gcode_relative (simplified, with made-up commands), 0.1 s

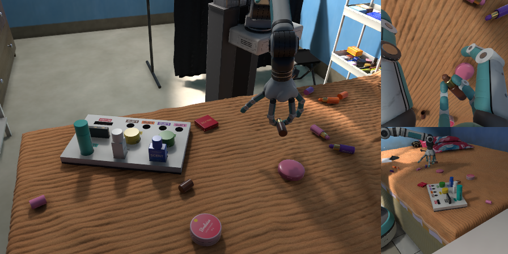R 587 -473 782, 7 9 -99, 75 -67 0, 98, tips 0 -124 124, 62 -20 147, 15 18 145, -15 19 146, -112 -36 130. Base. Camera 1111 -1250 1398, -63 50 -59, 62 79 1

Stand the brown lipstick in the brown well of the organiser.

G91 G1 X-4.6 Y-3.1 Z-1.9 A3.6 B-2.7 C-5.0 S82.7
